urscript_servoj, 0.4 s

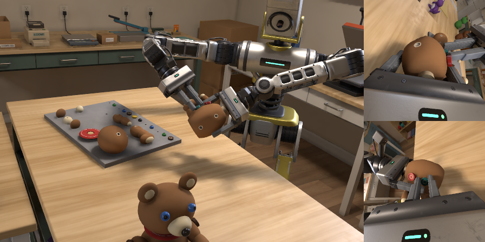R joints 100 61 -93 86 -43 62 -31, 526 -214 202, 23 77 -60, 78 -52 -36, 19. L joints 109 6 -115 86 -112 15 84, 528 -170 156, 43 -74 -52, -56 -67 49, 98. Torso joints 357. Base. Camera 1607 17 625, -89 -22 -40, -28 96 8
servoj([1.7401, 1.0707, -1.6251, 1.4933, -0.7436, 1.0872, -0.5416]) # right
rq_move(210) # right
servoj([1.8988, 0.1079, -2.0141, 1.5033, -1.9591, 0.2630, 1.4665]) # left
rq_move(28) # left
set_torso([0.357])
set_base([0.000, 0.000, 0.0000])

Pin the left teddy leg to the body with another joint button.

servoj([1.7424, 1.0737, -1.6220, 1.4890, -0.7423, 1.0929, -0.5456]) # right
rq_move(175) # right
servoj([1.8980, 0.1132, -2.0159, 1.5087, -1.9645, 0.2655, 1.4675]) # left
rq_move(51) # left
set_base([0.000, 0.000, 0.0002])
